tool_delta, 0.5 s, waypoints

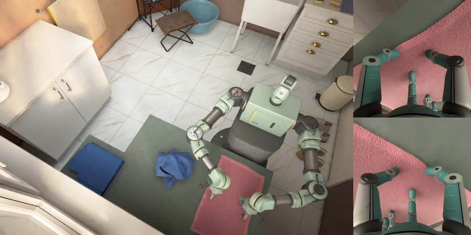R 230 1366 271, 0 100 0, 47 0 88, 62, tips 0 -39 147, 34 20 146, -33 19 146. L 407 1366 166, 0 100 0, -47 0 -88, 62, tips 0 39 147, 34 -19 147, -34 -19 146. Base. Camera 2183, 0 87 49, 100 0 0

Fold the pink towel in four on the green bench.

R500500501500500500479t500507500i495497501m506497501 L500500503500500500482t500493500i496502500m505502500 B500500500
